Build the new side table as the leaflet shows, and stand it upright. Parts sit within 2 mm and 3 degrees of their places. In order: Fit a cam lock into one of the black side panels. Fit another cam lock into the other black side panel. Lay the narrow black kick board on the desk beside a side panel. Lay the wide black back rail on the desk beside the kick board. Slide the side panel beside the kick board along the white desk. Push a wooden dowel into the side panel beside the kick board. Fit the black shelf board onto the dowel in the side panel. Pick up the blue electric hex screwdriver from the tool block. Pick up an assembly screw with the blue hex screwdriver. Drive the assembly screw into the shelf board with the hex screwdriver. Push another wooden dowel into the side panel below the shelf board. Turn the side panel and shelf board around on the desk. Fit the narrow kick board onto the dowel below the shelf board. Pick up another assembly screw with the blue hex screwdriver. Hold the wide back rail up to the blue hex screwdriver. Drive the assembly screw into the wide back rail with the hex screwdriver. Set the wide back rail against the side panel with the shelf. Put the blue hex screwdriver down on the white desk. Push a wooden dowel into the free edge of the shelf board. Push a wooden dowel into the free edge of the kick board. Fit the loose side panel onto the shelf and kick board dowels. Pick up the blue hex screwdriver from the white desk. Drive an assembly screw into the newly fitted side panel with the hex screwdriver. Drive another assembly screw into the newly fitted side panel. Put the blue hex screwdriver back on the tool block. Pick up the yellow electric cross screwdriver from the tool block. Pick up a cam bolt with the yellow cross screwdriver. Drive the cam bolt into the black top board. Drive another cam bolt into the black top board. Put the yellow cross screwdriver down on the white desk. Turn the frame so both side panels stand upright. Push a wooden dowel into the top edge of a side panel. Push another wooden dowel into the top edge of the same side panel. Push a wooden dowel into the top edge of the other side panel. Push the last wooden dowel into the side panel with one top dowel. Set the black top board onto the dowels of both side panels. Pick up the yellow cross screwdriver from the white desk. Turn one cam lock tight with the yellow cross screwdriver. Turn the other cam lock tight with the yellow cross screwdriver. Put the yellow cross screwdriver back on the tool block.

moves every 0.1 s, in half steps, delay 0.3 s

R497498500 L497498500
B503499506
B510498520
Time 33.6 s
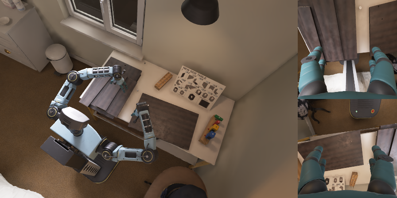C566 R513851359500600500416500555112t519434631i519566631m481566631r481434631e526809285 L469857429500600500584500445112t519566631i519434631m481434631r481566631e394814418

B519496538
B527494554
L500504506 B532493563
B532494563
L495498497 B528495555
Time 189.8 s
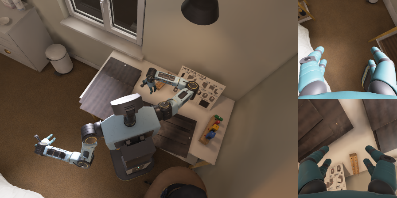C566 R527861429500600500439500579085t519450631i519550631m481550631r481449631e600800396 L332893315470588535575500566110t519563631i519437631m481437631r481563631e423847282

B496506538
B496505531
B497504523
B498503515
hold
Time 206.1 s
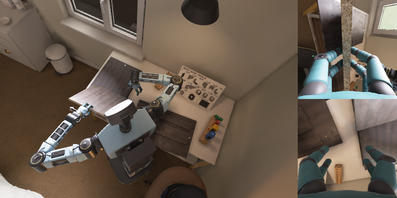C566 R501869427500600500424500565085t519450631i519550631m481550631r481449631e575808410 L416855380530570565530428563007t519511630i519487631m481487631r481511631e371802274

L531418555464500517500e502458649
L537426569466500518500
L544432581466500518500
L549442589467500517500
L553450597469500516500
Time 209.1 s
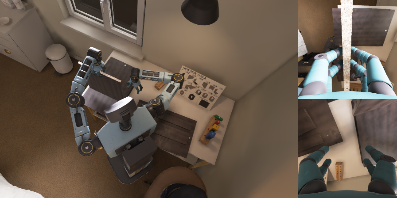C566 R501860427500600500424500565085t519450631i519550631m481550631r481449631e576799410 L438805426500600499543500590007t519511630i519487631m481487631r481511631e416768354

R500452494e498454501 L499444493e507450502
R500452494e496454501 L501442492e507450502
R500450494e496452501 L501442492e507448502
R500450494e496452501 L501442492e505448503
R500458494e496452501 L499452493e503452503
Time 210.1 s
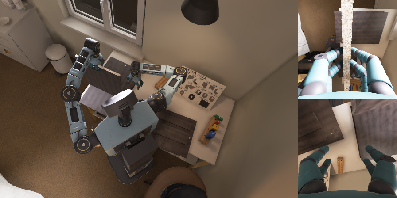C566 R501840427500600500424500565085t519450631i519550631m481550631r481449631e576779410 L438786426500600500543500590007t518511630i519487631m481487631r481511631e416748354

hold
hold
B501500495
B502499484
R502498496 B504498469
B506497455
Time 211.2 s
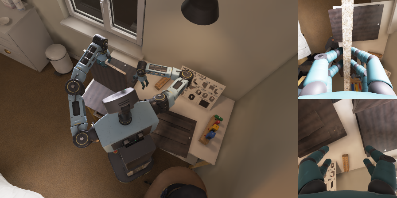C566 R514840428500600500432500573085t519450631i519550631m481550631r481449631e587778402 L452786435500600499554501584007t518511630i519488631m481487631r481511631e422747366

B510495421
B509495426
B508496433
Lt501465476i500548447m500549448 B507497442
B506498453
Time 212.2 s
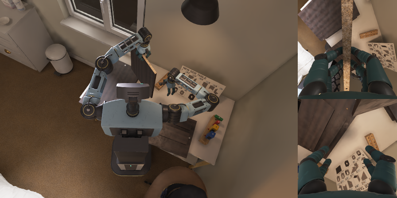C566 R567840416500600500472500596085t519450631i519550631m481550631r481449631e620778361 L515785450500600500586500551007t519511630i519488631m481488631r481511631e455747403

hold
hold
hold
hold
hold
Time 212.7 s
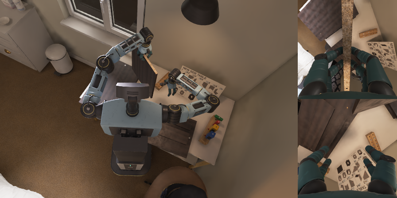C566 R568840416500600500473500596085t519450631i519550631m481550631r481449631e620778360 L516785450500600500586500550007t519511630i519488631m481488631r481511631e457747404

hold
L493508480500504500500
L496528464500510500500
L497554443500518500500
L495568429500524500500
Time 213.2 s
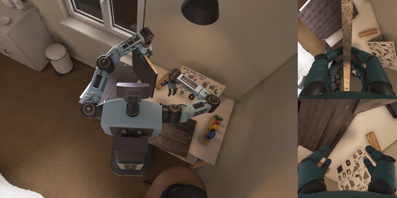C566 R568840416500600500473500596085t519450631i519550631m481550631r481449631e620778360 L516786451500600499586500550007t519511630i519488631m481488631r481511631e457747404

L493578414499530498500
L493582404499532498500
L494582396499536498500
L494578390499538498500
L495568385500540500500
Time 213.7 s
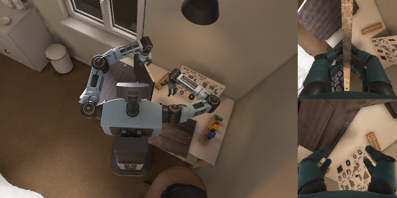C566 R568840416500600500473500596085t519450631i519550631m481550631r481449631e620778360 L516798441500600500592500539007t519511630i519488631m481488631r481511631e447752407

L495558379500542500500
L494544375498544501500
L494532369497544500500
L493514367497546500500
L495498366499546498500
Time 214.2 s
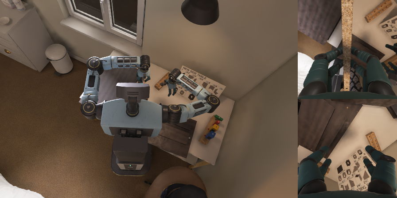C566 R568840416500600500473500596085t519450631i519550631m481550631r481449631e620778360 L515815419500600501599500514007t519511630i519488631m481488631r481511631e439760408

L494480372499546498500
L495470382500542500500
L494472403498534501500
L496482427498526501500
L497504456
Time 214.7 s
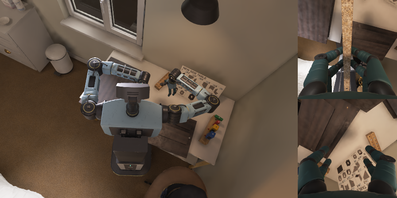C566 R568840416500600500473500596085t519450631i519550631m481550631r481449631e620778360 L515820393500600500598500482007t519511630i519488631m481488631r481511631e440762408

L498520478
L498520491
hold
hold
hold
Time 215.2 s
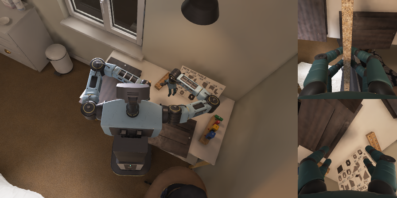C566 R568840416500600500473500596085t519450631i519550631m481550631r481449631e620778360 L515818379500600500594500465007t519511630i519488631m481488631r481511631e444762408

hold
L497492497
hold
L496494498
Lt499466477i500548446
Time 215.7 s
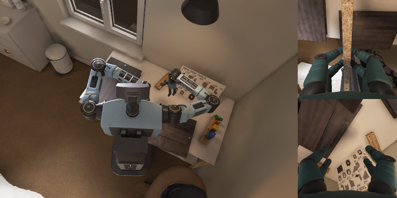C566 R568840416500600500473500596085t519450631i519550631m481550631r481449631e620778360 L515821379500600500594500465007t519511630i519488631m481488631r481511631e444763408

hold
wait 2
R496498498500502500500
R493500501501508502500
R488500505500518503500
R482500510500530506500
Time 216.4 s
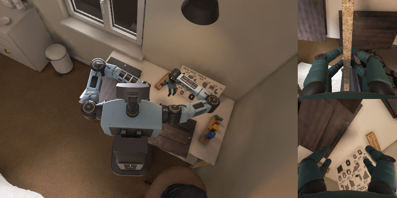C566 R568840416500600500473500596085t519450631i519550631m481550631r481449631e620778360 L514822379500600500594500465007t518511630i519488631m481487631r481511631e444763408

R476500515498544510500e489524515
R470502520497556513500e484534516
R465504524494568515500e481538518
R458506528491580518500e478540521
R453506529488592520500e474548519
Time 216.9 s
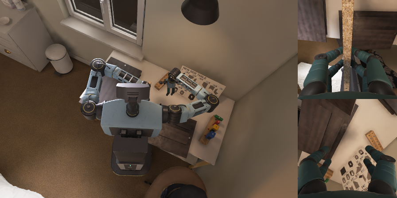C566 R566840418497600500488500599085t519450631i519550631m481550631r481449631e619780362 L514822379500600500594500465007t518511630i519488631m481487631r481511631e444763408

R449508530481604524500e470556517
R446512529475616526500e466562513
R448516528465626530500e462568508
R448520525456634532500e457572502
R453524521445642533500e454578495
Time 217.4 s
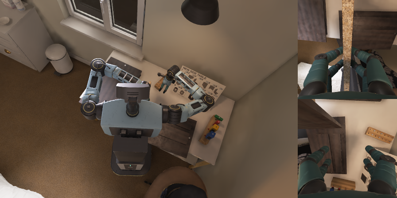C566 R558842424483599498543509590085t519450631i519550631m481550631r481449631e615789365 L514822379500600500594500465007t518511630i519488631m481487631r481511631e444763408

R457530518432650534500e449580486
R463538512417654535500e444584477
R474546506402656535500e440582466
R482558497389658536500e438582458
R491568486375656537500e435578447
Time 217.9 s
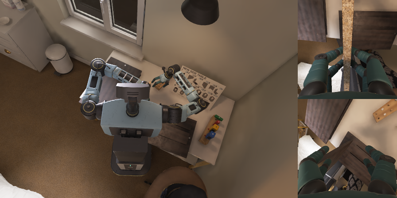C566 R547846429458590494590543510085t519450631i519550631m481550631r481449631e606803365 L514822379500600500594500465007t518511630i519488631m481487631r481511631e444763408

R500580472363652539500e433574439
R507590458353646540500e431566430 L497490497
R512598443343640540500e430558426
R515606427337632542500e429550421
R516610411334622545500e431542417
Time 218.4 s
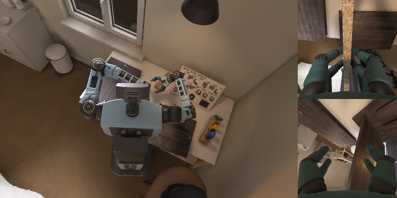C566 R544857429427569494524517405085t519450631i519550631m481550631r481449631e594820356 L514822379500600500594500465007t518511630i519488631m481487631r481511631e444763408

R516612395335614549500e432534416
R515608383337604551500e435524416
R511604373343596553500e436516418
R508596366350588555500e440508422
R504586361360580554500e444502427
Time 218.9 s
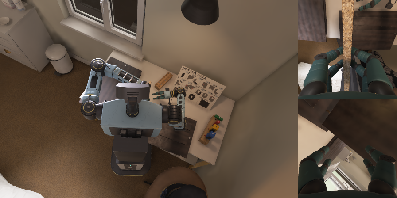C566 R547878415410542509458418461085t519450631i519550631m481550631r481449631e580830339 L514822379500600500594500465007t518511630i519488631m481487631r481511631e444763408

R499576362372572553500e448496432
R494564369383564551500e454494439
R492554379398556546500e458492447
R491542390413548542500e464490454
R491532406429540536500e471490462
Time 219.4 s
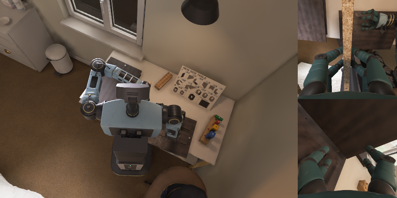C566 R549897389409527532503429570084t519450631i519550631m481550631r481449631e568832323 L514822379500600500594500465007t518511630i519488631m481487631r481511631e444763408

R491524424443532529500e477492470
R492516444460524521500e482494479
R495508465476514512500
R496504480
hold
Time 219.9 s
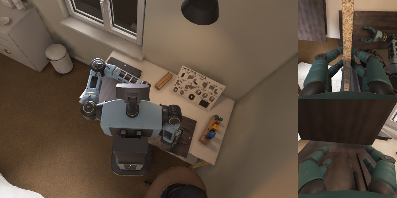C566 R548906368415525547545488588084t519450631i519550631m481550631r481449631e561830313 L514822379500600500594500465007t518511630i519488631m481487631r481511631e444763408

Lt501466477i500548445m500549447
R499498498500500500500
hold
Rt500499501i500501500m500501500
Rt500492501i500508500m500508500r500493500
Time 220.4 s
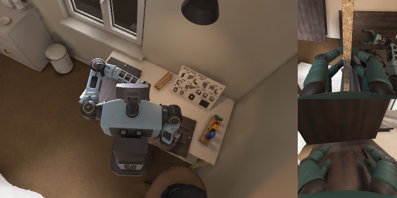C566 R548908364417526549551500586084t519450631i519550631m481550631r481449631e559830312 L514822379500600500594500465007t519511630i519488631m481488631r481511631e444763408

Rt500493500
Rr500494500
hold
hold
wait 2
R496498498
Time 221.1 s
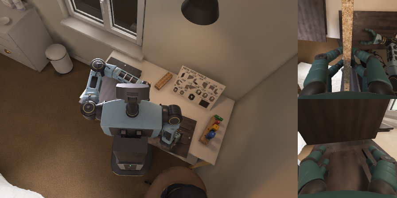C566 R548907364417526549551500586099t519442631i519558631m481558631r481442631e559830312 L514822379500600500594500465007t519511630i519488631m481488631r481511631e444763408

hold
hold
hold
hold
R497500497
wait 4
L497498497
L495504497502502499500
L495506497
hold
L497496497
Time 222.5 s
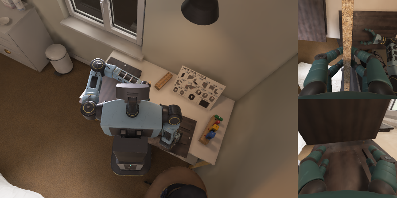C566 R547908364417526549551500586099t519442631i519558631m481558631r481442631e559830312 L514822379500600500594500465007t519511630i519488631m481488631r481511631e444763408

hold
L497494497
L497494497
L497496497
L497498497
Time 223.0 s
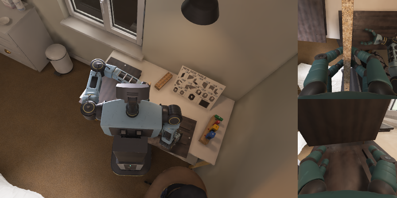C566 R547908364417526549551500586099t519442631i519558631m481558631r481442631e559830312 L514824379500600500593500464007t519511630i519488631m481488631r481511631e444764408

L497498497t499466478i500548444
L497498497
L497498497
L497498497
L497500497
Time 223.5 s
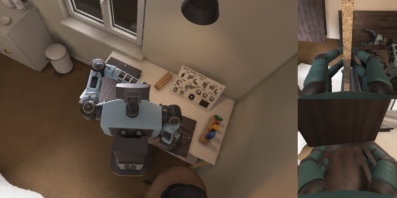C566 R547908364417526549551500586099t519442631i519558631m481558631r481442631e559830312 L514825379500600500593500464007t519511631i519488631m481488631r481511631e444764408

L499502498
hold
hold
hold
L498496501
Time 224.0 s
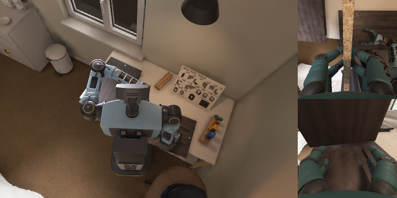C566 R547907363417526549551500586099t519442631i519558631m481558631r481442631e559830312 L514825379500600500593500464007t518512631i519488630m481488631r481511631e444764408

L498490501
L498484501
L498482501500498500500
L500484500
R497498497 L500488500500496500500
hold
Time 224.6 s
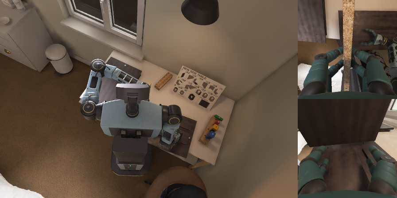C566 R547908364417526549551500586099t519442631i519558631m481558631r481442631e559830312 L514825379500600500593500464007t518512631i519488630m481488631r481511631e444764408

L500492500
hold
L499492498
hold
hold
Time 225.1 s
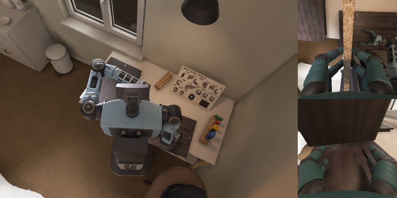C566 R547907364417526549551500586099t519442631i519558631m481558631r481442631e559830312 L515824380500600500594500466007t518512631i519488630m481488631r481511631e444764408

hold
hold
L497490497
hold
hold
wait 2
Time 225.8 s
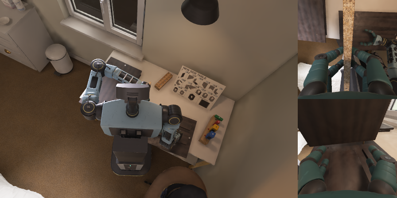C566 R547908364417526549551500586099t519442631i519558631m481558631r481442631e559830312 L515824380500600500594500466007t518512631i519488630m481488631r481511631e444764408

hold
hold
hold
L496484495
L498480494
hold
L499488493
L499492493
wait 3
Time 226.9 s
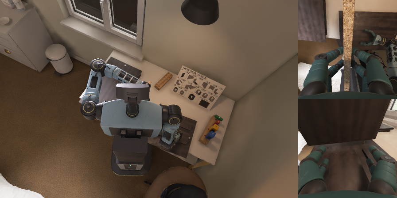C566 R547908364417526549551500586099t519442631i519558631m481558631r481442631e559830312 L515823379500600500594500466007t518512631i519488630m481488631r481511631e444763408

hold
hold
L497490497
hold
hold
L497492497
L497494497
L497496497
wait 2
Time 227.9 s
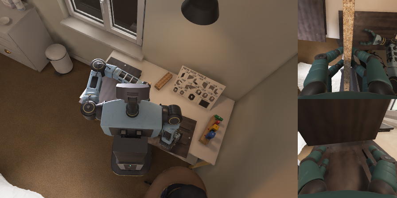C566 R547908364417526549551500586099t519442631i519558631m481558631r481442631e559830312 L515823379500600500594500466007t518512631i519488630m481488631r481511631e444763408

hold
L497494497
L497496497
L497498497
L497498497
L497498497
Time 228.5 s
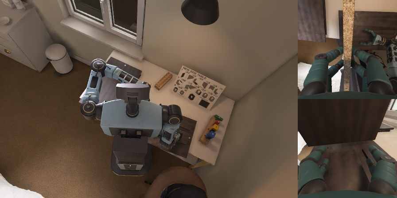C566 R547908364417526549551500586099t519442631i519558631m481558631r481442631e559830312 L515824379500600500594500466007t518512631i519488630m481488631r481511631e444764408

L497498497
L497498497
L497498497
L497498497t501466477r499452452
hold
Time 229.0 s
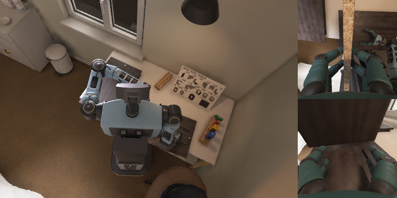C566 R547908364417526549551500586099t519442631i519558631m481558631r481442631e559830312 L515825379500600500594500466007t518512631i519488630m481488631r481511631e445764408

L497496497
hold
hold
L499494498
hold
hold
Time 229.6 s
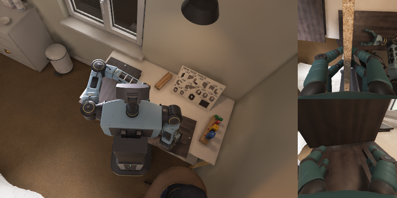C566 R547908364417526549551500586099t519442631i519558631m481558631r481442631e559830312 L515826379500600500594500466007t519512631i519488630m481488631r481511631e445765408

L499496498
L497502497
L497506497
L497510497
L497510500
L498514501
L498516501
L498518501
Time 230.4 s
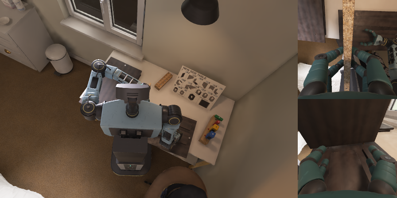C566 R547907364417526549551500586099t519442631i519558631m481558631r481442631e559830312 L515827378500600500594500466007t519512631i519488630m481488631r481511631e445765408

L498520501
L498522504
L498524504
L500526506
L500526506t500463471i500547453m500549451r500452450
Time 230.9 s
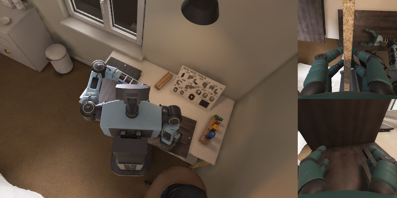C566 R547907363417526549551500586099t519442631i519558631m481558631r481442631e559830312 L515829378501600500594499466007t519512631i519488630m481488631r481511631e445766408

hold
hold
L501492504500500500500
L500492506
hold
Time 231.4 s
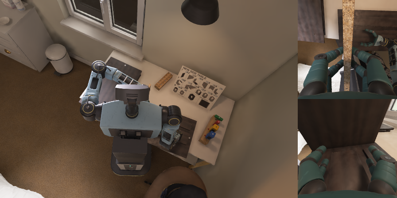C566 R547907363417526549551500586099t519442631i519558631m481558631r481442631e559830312 L515830378501600500594499466007t519511630i519488630m481488631r481511631e445767408

hold
hold
L497496497
R499500498 L499502498t500470481i500541467m500542466r500458466
L497496500t500489495i500517492m500517492r500483492
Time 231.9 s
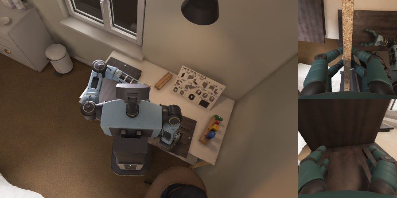C566 R547908364417526549551500586099t519442631i519558631m481558631r481442631e559830312 L515830379500600500594500466007t519511630i519488630m481488631r481511631e445766408

L497488500t500501500i500499500m500499500r500501500
L497484500t500503500i500497500m500497500r500503500
L498480501t500504500i500496500m500496500r500504500
L500486506t500508500i500493500m500493500r500509500
L504498515m500494500
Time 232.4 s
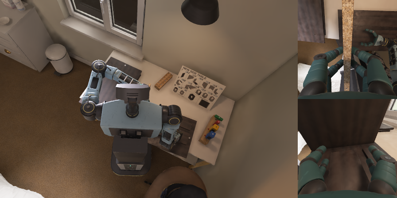C566 R547908364417526549551500586099t519442631i519558631m481558631r481442631e559830312 L515829379501600500594499466012t519513630i519485631m481485631r481513631e445766408

L512522537i500496500m500496500r500505500
L523542562t500501501
L532552588
L539548608
L541542617
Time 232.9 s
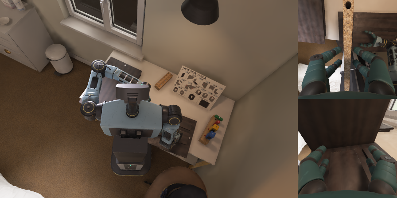C566 R547908364417526549551500586099t519442631i519558631m481558631r481442631e559830312 L516829382501600500594499466027t519522630i519479631m481479631r481522631e444766408

L541536617
L535530601
L528522581
L517514548
hold
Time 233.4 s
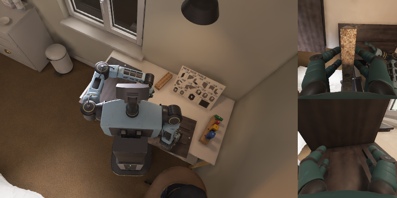C566 R547908364417526549551500586099t519442631i519558631m481558631r481442631e559830312 L524838405500600499594500466027t519521631i519478631m481478631r481522631e448770408

hold
hold
L497498500
hold
L500502500
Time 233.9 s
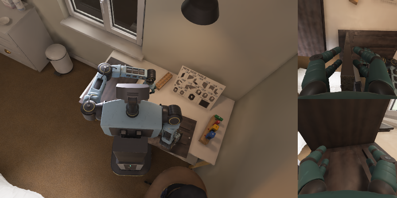C566 R547908364417526549551500586099t519442631i519558631m481558631r481442631e559830312 L528841413500600500594500466027t519521631i519478631m481478631r481522631e452772407

L499506498
L500510497
L499512498
L499512498
L499512498
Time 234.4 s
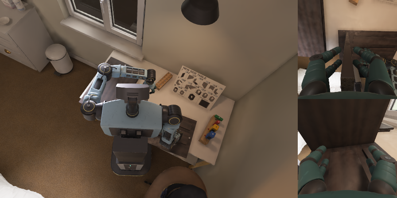C566 R547908364417526549551500586099t519442631i519558631m481558631r481442631e559830312 L528841413501600500594500466027t519521631i519478631m481478631r481522631e452772407

L499512498
L497510497
L497510497
L497510497
L496512498
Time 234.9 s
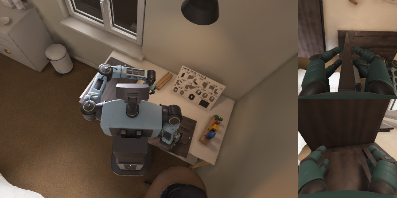C566 R547908364417526549551500586099t519442631i519558631m481558631r481442631e559830312 L528844413501600500594499466027t519521631i519478631m481478631r481522631e453774407

L496514498
L496518498
L499522498
L499526498
L496528498
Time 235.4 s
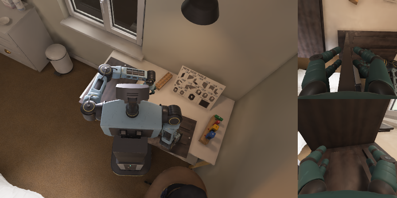C566 R547908364417526549551500586099t519442631i519558631m481558631r481442631e559830312 L528845413501600500594499466027t519521631i519478631m481478631r481522631e453774407

L496532498
L495534497
L495538497
L496498498
hold
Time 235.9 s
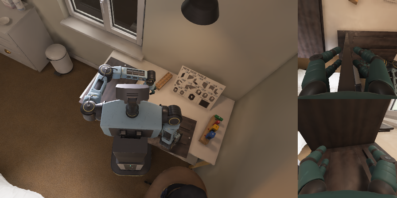C566 R547908364417526549551500586099t519442631i519558631m481558631r481442631e559830312 L528845414501600500594499466027t519521631i519478631m481478631r481522631e453775406

L497498497
hold
hold
hold
L495480494
